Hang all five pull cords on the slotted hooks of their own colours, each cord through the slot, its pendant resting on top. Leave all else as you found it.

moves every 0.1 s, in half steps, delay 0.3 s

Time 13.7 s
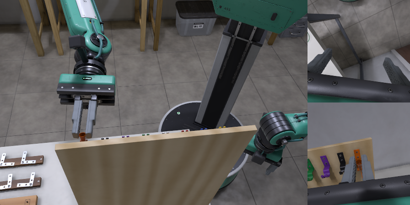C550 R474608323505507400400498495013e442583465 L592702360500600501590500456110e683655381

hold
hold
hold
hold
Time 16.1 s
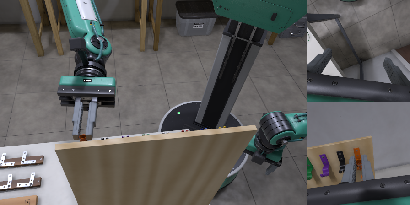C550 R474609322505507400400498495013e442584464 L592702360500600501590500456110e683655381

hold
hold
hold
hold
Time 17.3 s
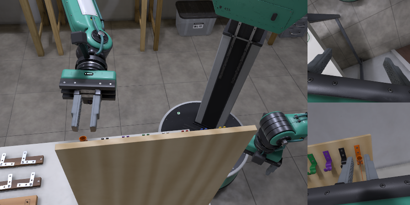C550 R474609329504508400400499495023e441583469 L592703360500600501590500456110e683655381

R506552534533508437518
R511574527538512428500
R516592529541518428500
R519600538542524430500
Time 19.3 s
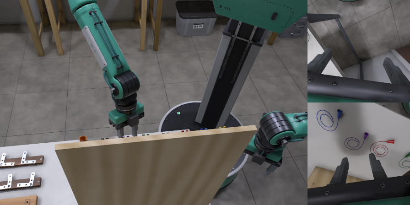C550 R492705381507597476581509558044e445595459 L592703360500600501590500456110e683654381

R502510504507514501500
R500502503503506500500
hold
R501500501
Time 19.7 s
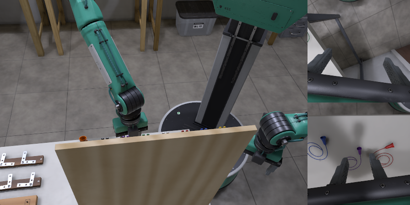C550 R493715384503600491595500531044e450603452 L592702360500600501590500456110e683654381

hold
R501498501
hold
hold
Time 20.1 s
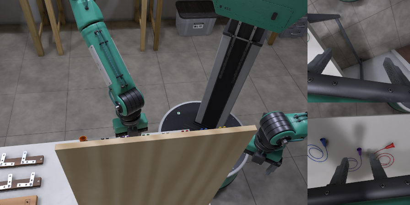C550 R493716384503600492595499530044e451604451 L592702360500600501590500456110e683654381

R499498501
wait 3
R503502503500500500496
R504510501500500500487
R504528501500498500500
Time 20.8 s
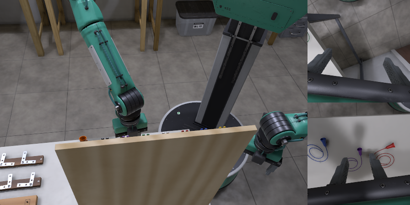C550 R493716384503600492595500530044e451604451 L592702360500600501590500456110e683654381

R504544501
R501550501e518530484
R501546501e518528484
R503532503e514520488
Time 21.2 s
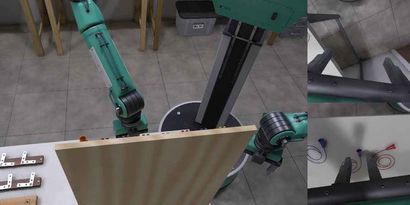C550 R494718384503600492595499530031e452606450 L592702360500600501590500456110e683654381

R500516503
R501504501499500501500
R501500501
hold
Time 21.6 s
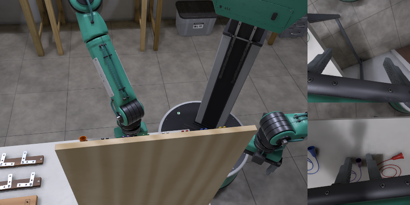C550 R494729384503600492595499531031e455612448 L592702360500600501590500456110e683654381

R501498501500500500478
hold
hold
hold
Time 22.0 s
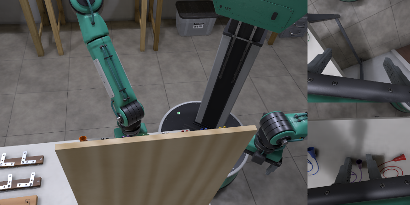C550 R494730384503600492595500531031e455612448 L592702360500600501590500456110e683654381

hold
R501498501500500500496
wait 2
R500494503
R500488503497496500500
R501470501494486500500
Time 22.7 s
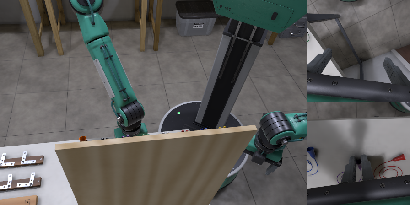C550 R494730384503600492595500531013e455612447 L592702360500600501590500456110e683654381

R500448500489474500500
R499422499476454502500
R498404496468436505500e461438546
R498390490462428511500e463430550
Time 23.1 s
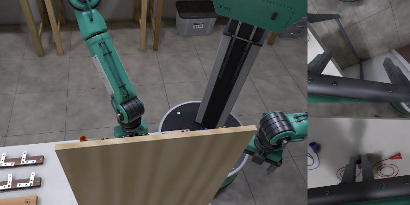C550 R494725384504599489592501538013e454610449 L592703360500600501590500456110e683654381

R498386484458426515500e467432555
R499382477457426522500e474436550
R498382470454430528500e480442547
R496382463454432534500
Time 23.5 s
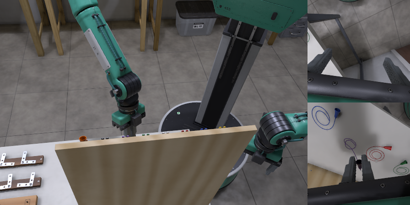C550 R493704382509594466563521575013e446597459 L592702361500600501590500456110e683654381

R495380459451436539500
R495380453452440545500
R495382453450444549500
R495382451452448553500
